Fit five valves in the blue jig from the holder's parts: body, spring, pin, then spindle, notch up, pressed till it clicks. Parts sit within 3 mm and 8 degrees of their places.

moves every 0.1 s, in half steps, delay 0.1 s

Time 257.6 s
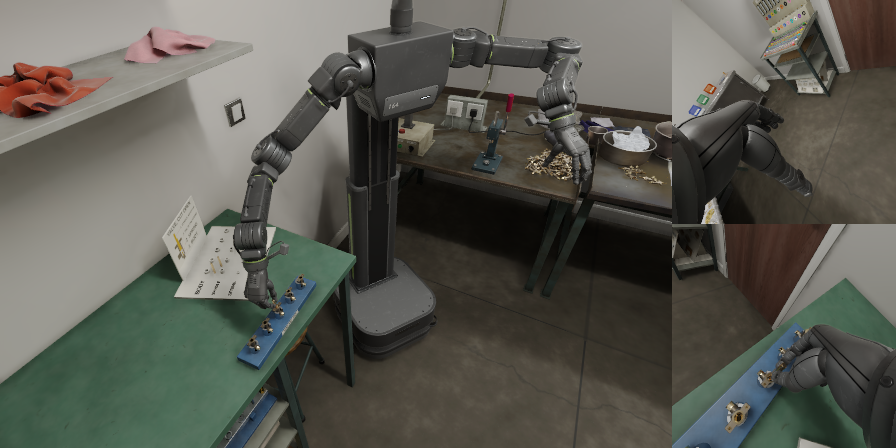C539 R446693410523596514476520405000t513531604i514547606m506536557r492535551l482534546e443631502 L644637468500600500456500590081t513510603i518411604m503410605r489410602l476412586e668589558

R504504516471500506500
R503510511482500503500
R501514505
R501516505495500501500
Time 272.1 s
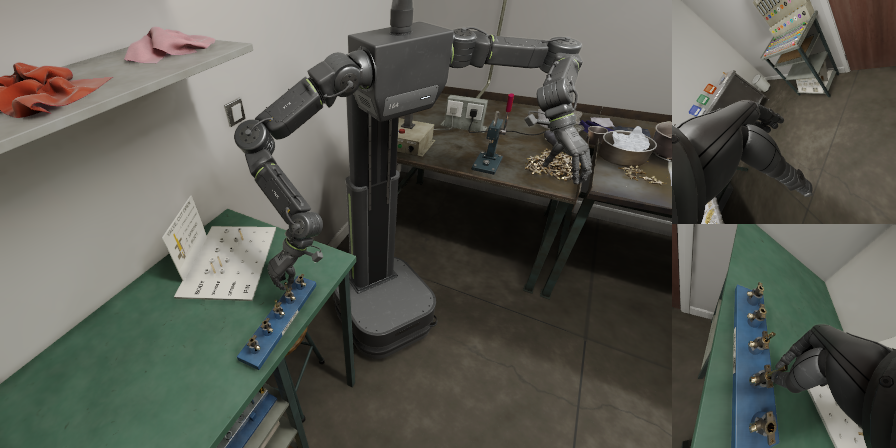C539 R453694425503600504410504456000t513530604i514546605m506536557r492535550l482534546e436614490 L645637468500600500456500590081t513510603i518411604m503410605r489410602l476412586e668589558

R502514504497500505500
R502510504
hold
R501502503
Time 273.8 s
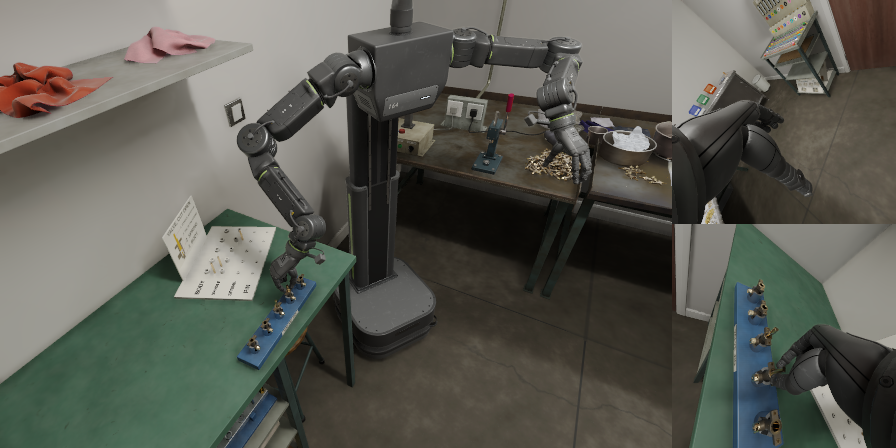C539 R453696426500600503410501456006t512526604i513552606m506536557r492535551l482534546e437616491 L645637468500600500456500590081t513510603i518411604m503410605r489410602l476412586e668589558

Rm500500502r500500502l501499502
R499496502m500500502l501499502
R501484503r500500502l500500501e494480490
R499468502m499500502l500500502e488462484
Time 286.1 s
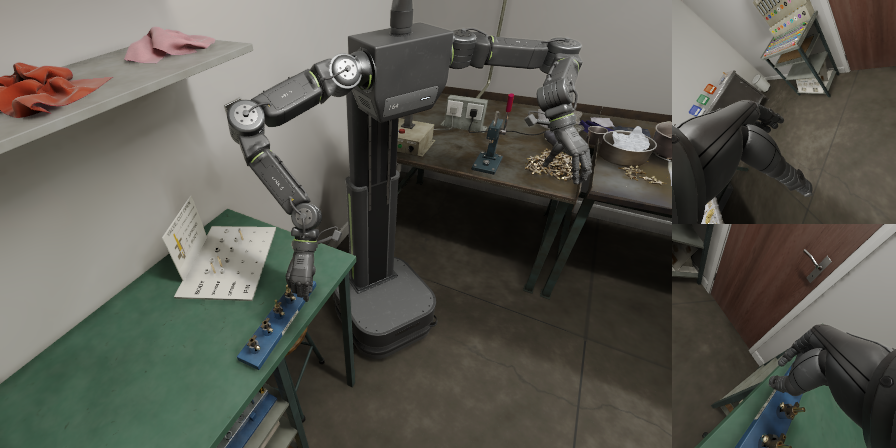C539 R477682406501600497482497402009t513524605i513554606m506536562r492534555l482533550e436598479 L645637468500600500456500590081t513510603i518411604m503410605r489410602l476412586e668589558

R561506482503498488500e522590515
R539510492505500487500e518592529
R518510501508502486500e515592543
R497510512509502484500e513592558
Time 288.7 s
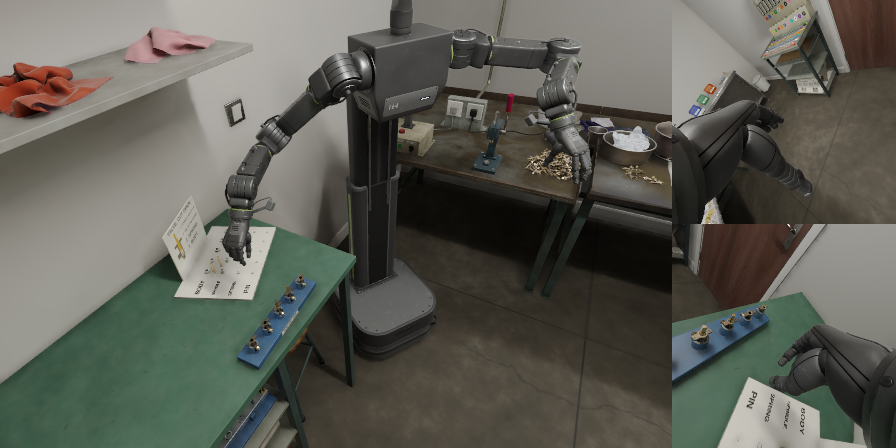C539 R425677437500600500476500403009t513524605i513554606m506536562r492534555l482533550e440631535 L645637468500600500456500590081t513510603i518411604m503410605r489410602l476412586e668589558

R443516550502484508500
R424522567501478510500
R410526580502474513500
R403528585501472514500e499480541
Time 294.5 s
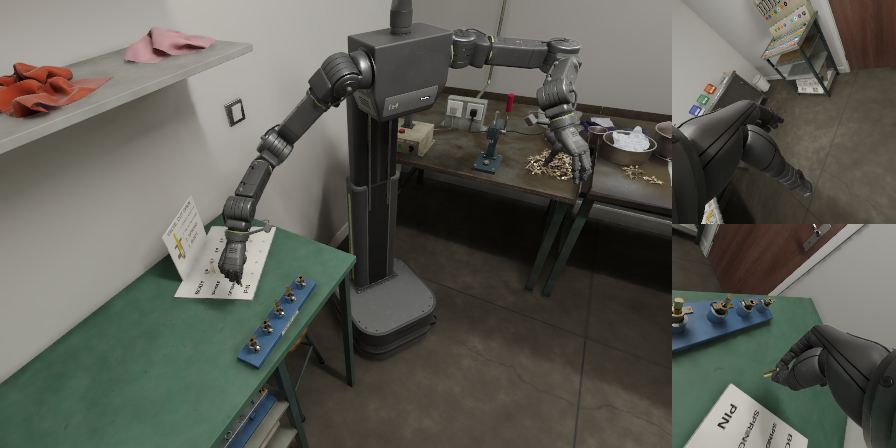C539 R424686422484599506488504401000t512531605i513547606m506536557r491534550l482534546e443635513 L645637468500600500456500590081t513510603i518411604m503410605r489410602l476412586e668589558

R583494375525518496500
R577508383525516496500
R558522407525512496500
R540530435525508496500
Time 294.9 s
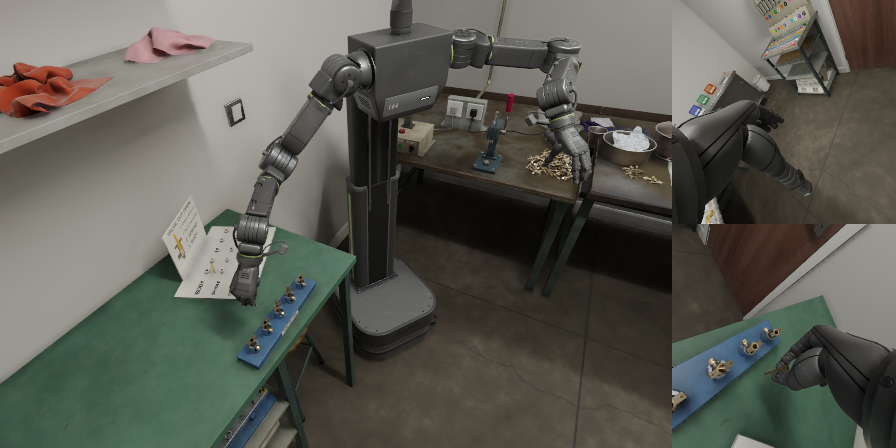C539 R438687401489596524478521405000t512531605i513547606m506536557r491534550l482534546e452633487 L645637468500600500456500590081t513510603i518411604m503410605r489410602l476412586e668589558

R522524466
R511512485510502499500
hold
hold
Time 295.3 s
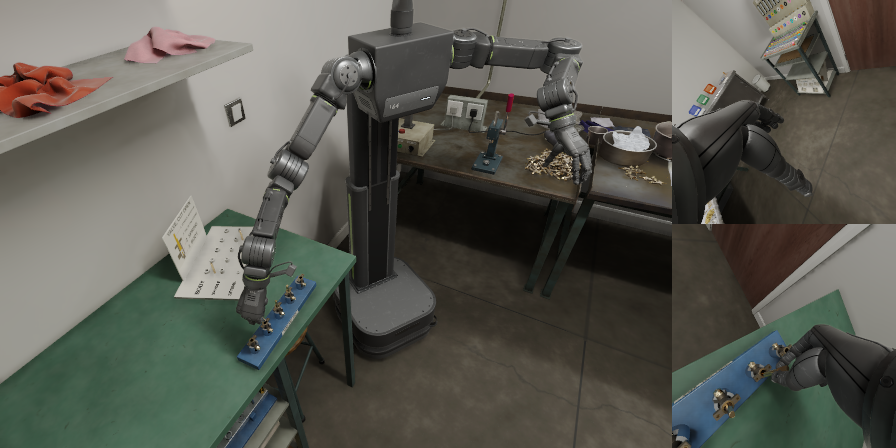C539 R440691397490594532477529407000t512531605i513547606m506536557r491534550l482534546e458630478 L645637468500600500456500590081t513510603i518411604m503410605r489410602l476412586e668589558

hold
hold
hold
R501502503497500498500
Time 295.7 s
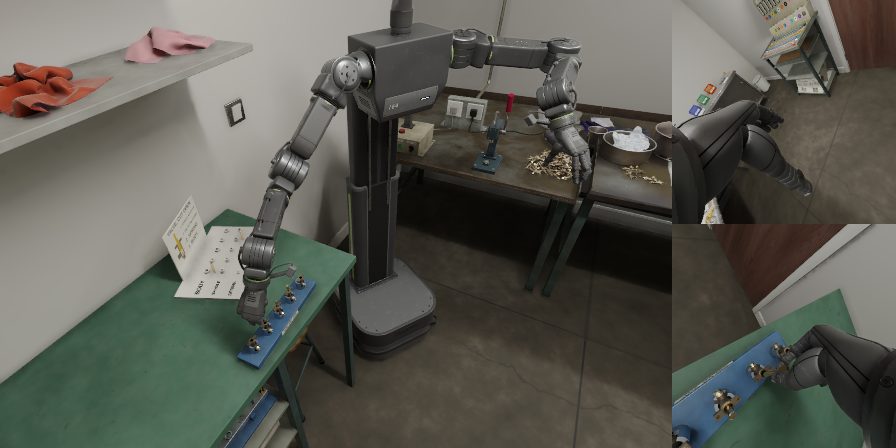C539 R440691396490594532477529407000t512531605i513547606m506536557r491534550l482534546e458630478 L645637468500600500456500590081t513510603i518411604m503410605r489410602l476412586e668589558

R500506504495500497500
R499508506
R500508504
R499506502
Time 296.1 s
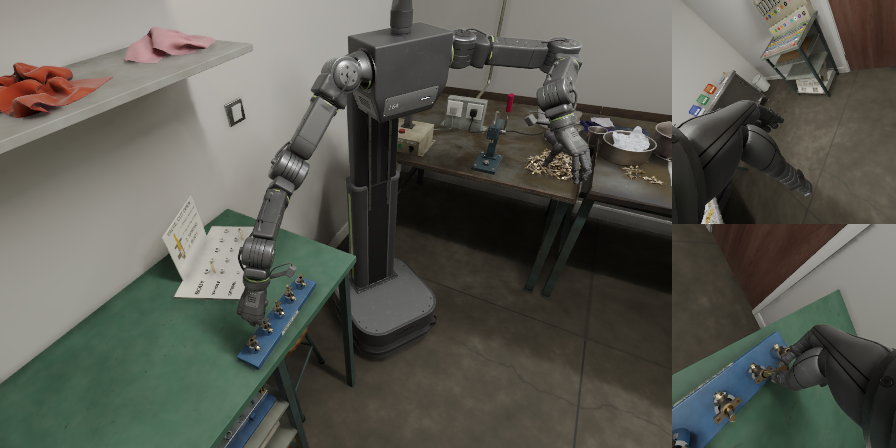C539 R440692397491595530477528407000t512531605i513547606m506536557r491534550l482534546e458631478 L645637468500600500456500590081t513510603i518411604m503410605r489410602l476412586e668589558

R501504498496502500500
R501500503485500503500
R503498511468500507500
R502498520459500511500
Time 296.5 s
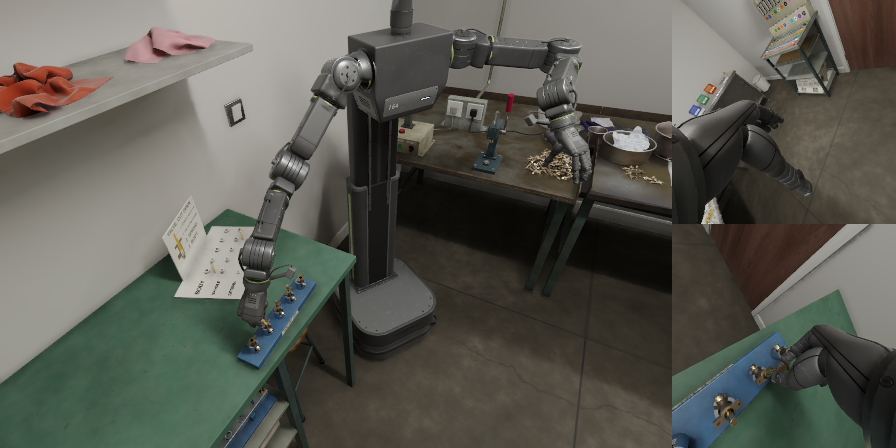C539 R440693396491596527476524406000t512531605i513547606m506536557r491534550l482534546e457633482 L645637468500600500456500590081t513510603i518411604m503410605r489410602l476412586e668589558

R505498524455500511500t502506498m500501499
R504502521464500507500
R504508514476500505500
R502510508487500502500
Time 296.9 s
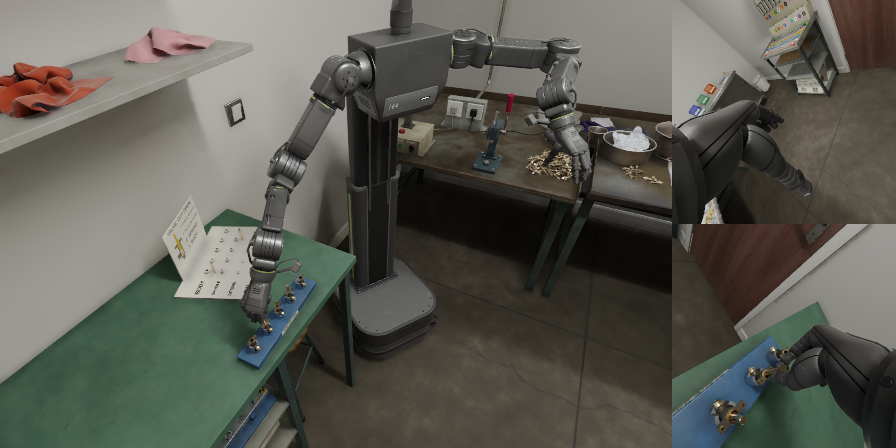C539 R440693398486599505476502403000t513531605i513547606m506537557r491534550l482534546e454638494 L644637469500600500456500590081t513510603i518411604m503410605r489410602l476412586e668589558

R501514505493500500500
R501514505495500501500
hold
hold
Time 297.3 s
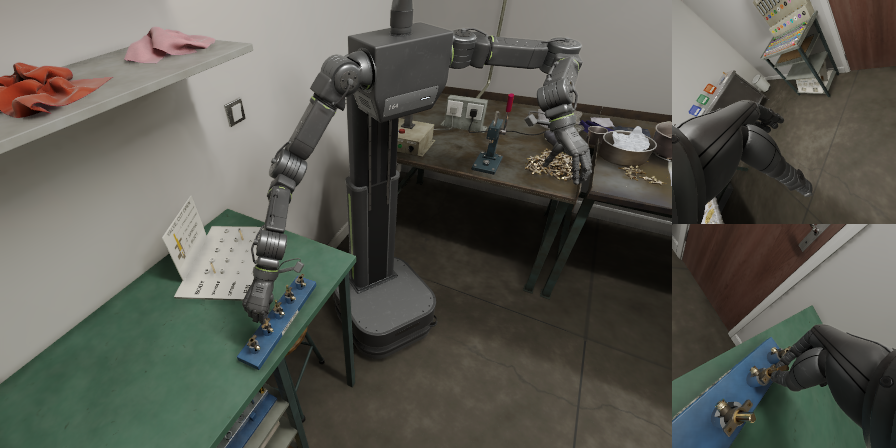C539 R441695399485599501476497403000t513531605i513547606m506537557r491534550l482534546e455640495 L645637468500600500456500590081t513510603i518411604m503410605r489410602l476412586e668589558

R500502504
hold
hold
hold
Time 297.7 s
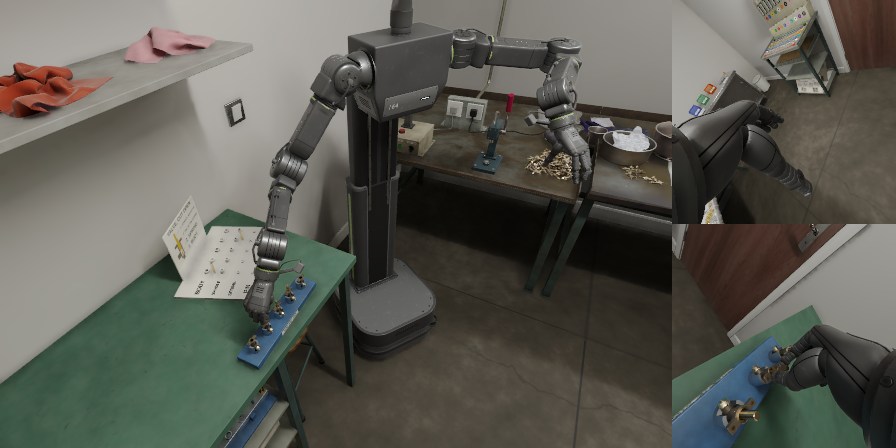C539 R441696399484599500476497403000t513531605i513547606m506537557r491534550l482534546e455640496 L645637468500600500456500590081t513510603i518411604m503410605r489410602l476412586e668589558

R498498503
Rt501505499i501496499
Rt500502500i500498500
Rt500499500i500501500
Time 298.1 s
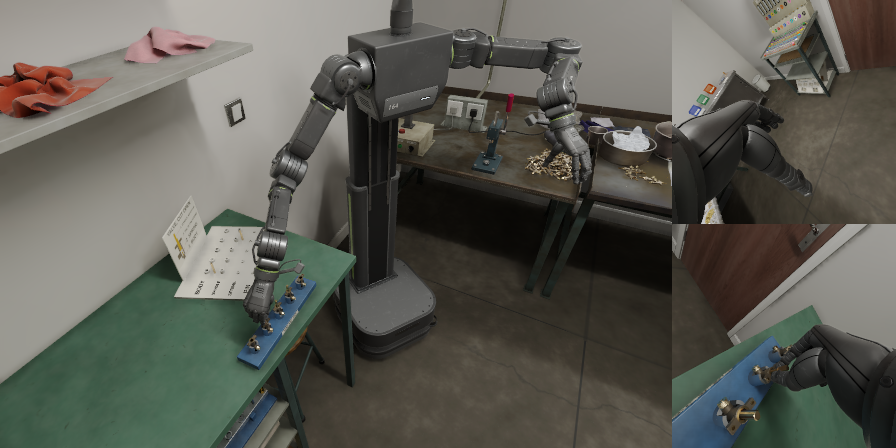C539 R440696399484599500476497403000t513531605i514547606m506537557r491534550l482534546e455640496 L645637468500600500456500590081t513510603i518411604m503410605r489410602l476412586e668589558

Rt500498500
Rt500498499i500502499
Rt500498500i499503500
Rt500495500i499507500m500500501r500500501l500500501
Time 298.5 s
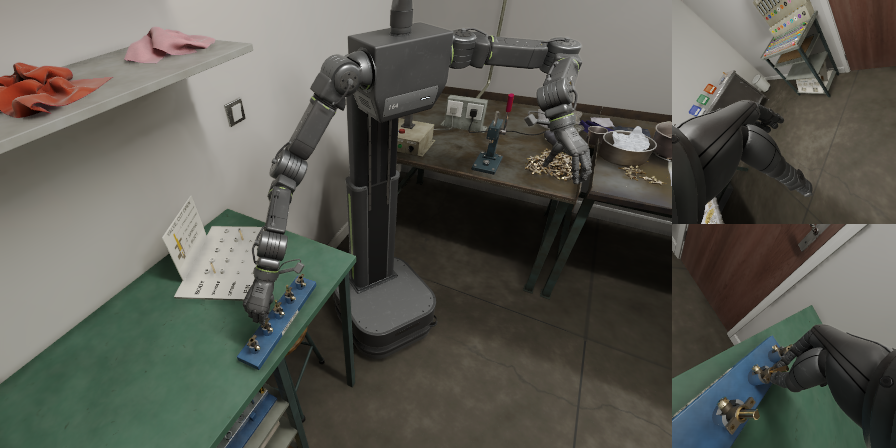C539 R440696399484599500476497403002t513528605i513549606m506537557r491534550l482534546e455640496 L645637468500600500456500590081t513510603i518411604m503410605r489410602l476412586e668589558

Rm500499503r500500502l500499502
Rr500499503
Rm500499503l501499502
Rr500500502
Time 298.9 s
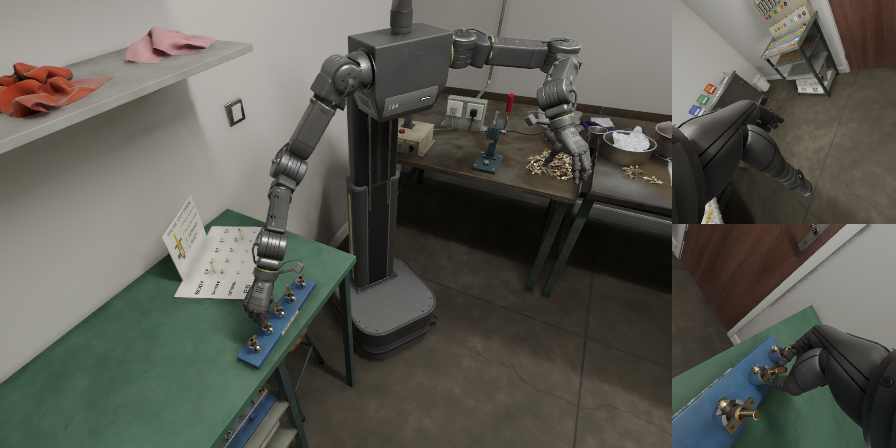C539 R440696399484599500476497403009t513524605i513555606m506536560r491533553l482533548e455640496 L645637468500600500456500590081t513510603i518411604m503410605r489410602l476412586e668589558

Rm500500502r500500502l501500501
R501496503l500500501
R501482503m499500502l500500501
R499466502r500500501l500500501
R496456495500500493500
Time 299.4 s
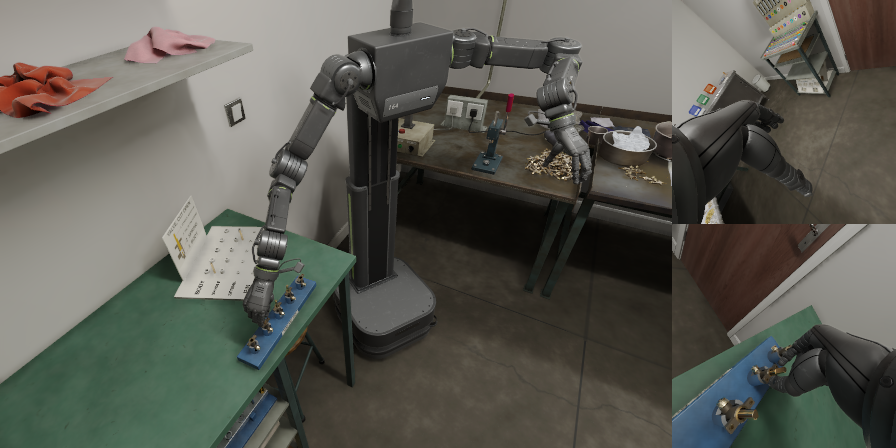C539 R440694399484599500476497403009t513524605i513555606m505536562r491533555l482533550e454640496 L645637468500600500456500590081t513510603i518411604m503410605r489410602l476412586e668589558

R494456487498500483500
R493474480500500477500
R492494477499500474500
R495508481500500479500
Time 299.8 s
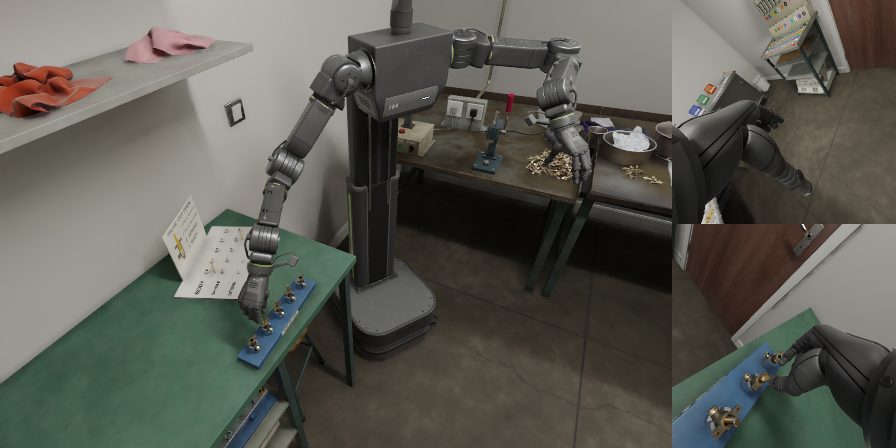C539 R440690396494600500475499403009t513524605i513555606m505536563r491534556l482533550e453637493 L645637468500600500456500590081t513510603i518411604m503410605r489410602l476412586e668589558

R496514491
R498518499
R498520503
R498522503
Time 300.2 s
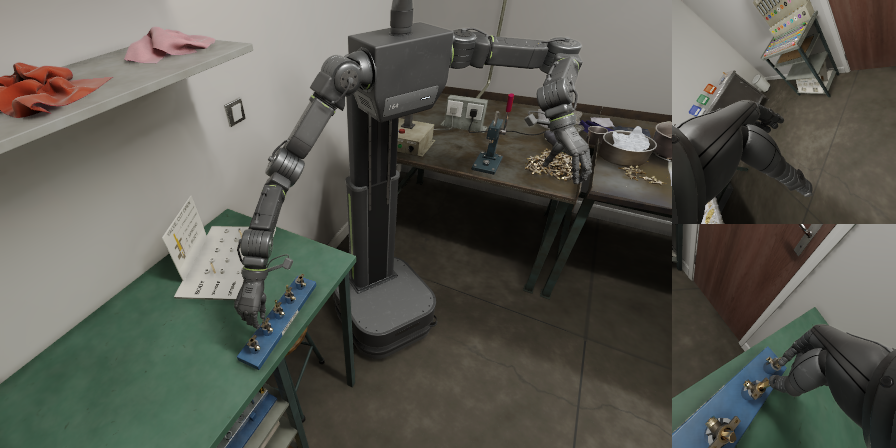C539 R440691395500600500475500403008t513525604i513555606m505536563r491534556l482533550e453636491 L645637469500600500456500590081t513510603i518411604m503410605r489410602l476412586e668589558

R498524503t499498500
hold
Rt498495501
Rt498493502
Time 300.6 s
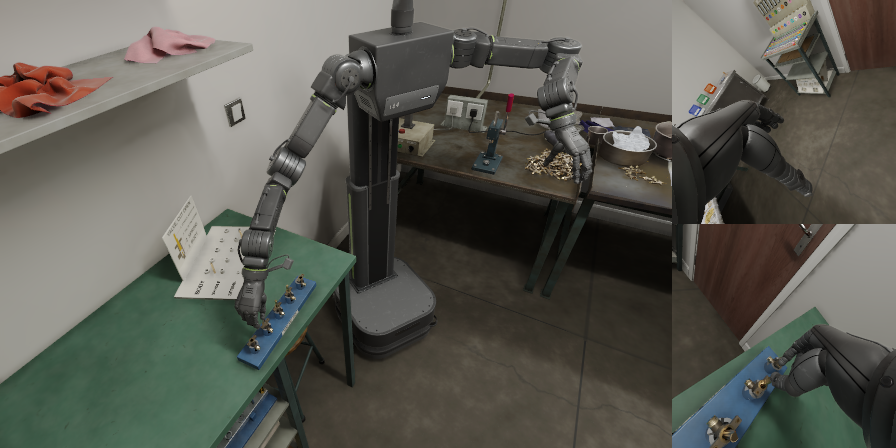C539 R440691395500600500475500403005t514528603i513555606m505536563r491534556l482533550e454636490 L645637469500600500456500590081t513510603i518411604m503410605r489410602l476412586e668589558

Rt497493502
R498512503t497492502
R498502503t497491503
R499492502t497490503
R498484503
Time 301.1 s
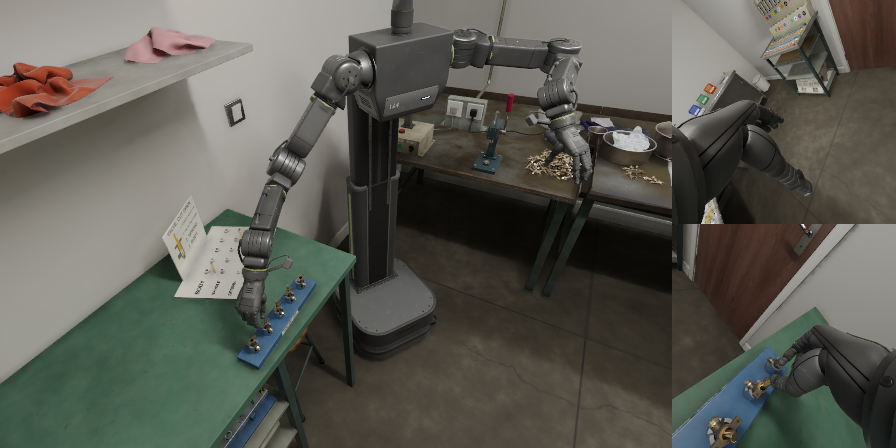C539 R440691395500600500475500403011t512522605i513555606m505536563r491534556l482533550e453636491 L645637468500600500456500590081t513510603i518411604m503410605r489410602l476412586e668589558

R500484504
Rt500501500
Rt501504499
R501494503t502505499
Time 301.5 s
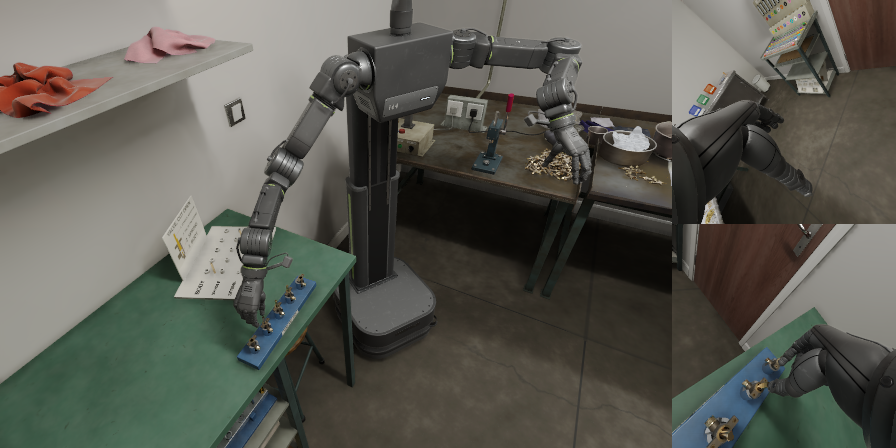C539 R440689395500600500475500403013t511520606i513555606m505536563r491534556l482533550e452636492 L644637468500600500456500590081t513510603i518411604m503410605r489410602l476412586e668589558

hold
hold
R498476503
R493454512t500501500i500499500
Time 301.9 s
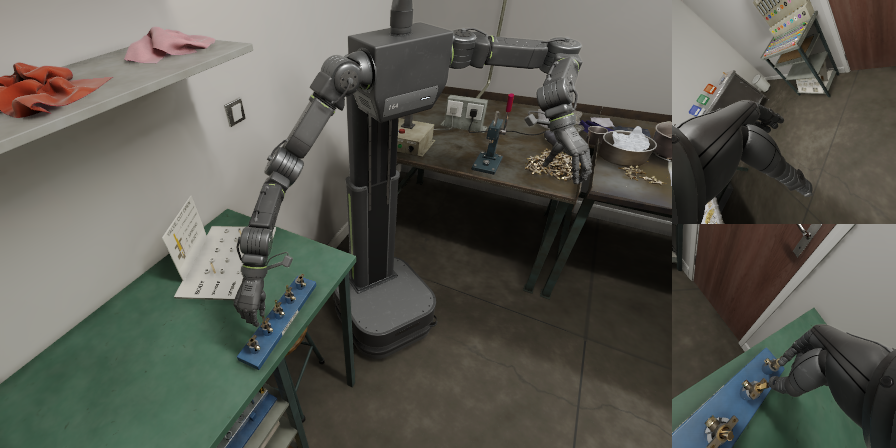C539 R439687395500600500475500403010t513523605i513555606m505536563r491534556l482533550e452636492 L645637468500600500456500590081t513510603i518411604m503410605r489410602l476412586e668589558

R472442537
R449446565
R427460592i500500499e454492584
R414478610
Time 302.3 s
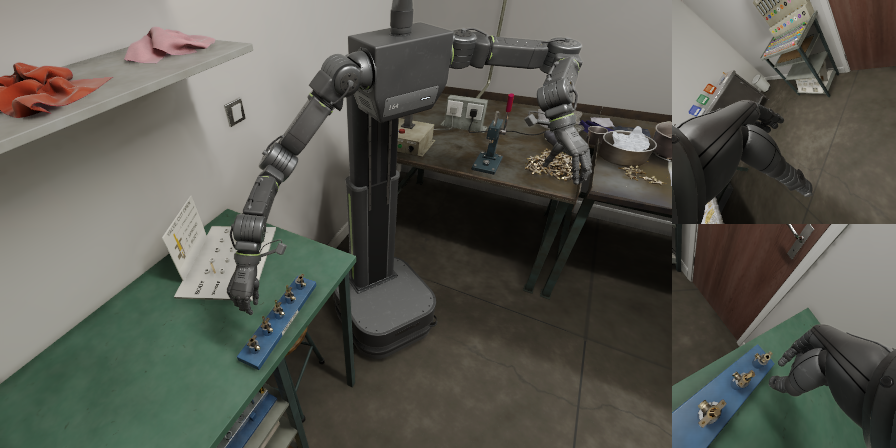C539 R433680402500600500475500403009t513524605i513554606m505536563r491534556l482533550e446634500 L645637468500600500456500590081t513510603i518411604m503410605r489410602l476412586e668589558

R405492616
R402502619
R401508621
R400512622500500500500
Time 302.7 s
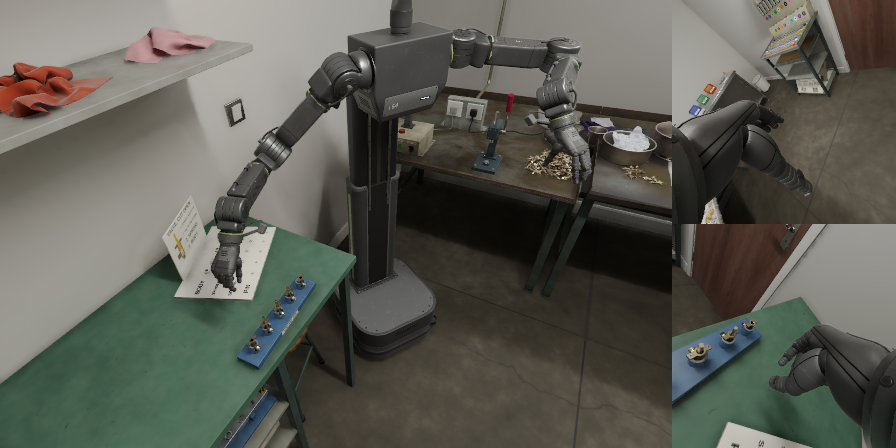C539 R419680421500600500476500403009t513524605i513554605m505536563r491534556l482533550e441633516 L645637468500600500456500590081t513510603i518411604m503410605r489410602l476412586e668589558

R402516623
R403518622
R403522622
R402526619
